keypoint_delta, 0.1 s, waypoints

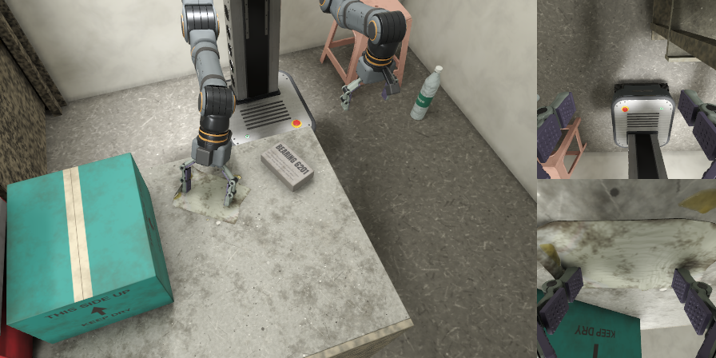R -142 800 474, -16 87 -47, 94 -1 -34, 97. L 261 761 739, 0 100 0, -95 0 -32, 106. Camera 1590, 1 84 55, 100 -1 0

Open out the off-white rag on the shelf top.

R495504498504499499495500502 L500501499
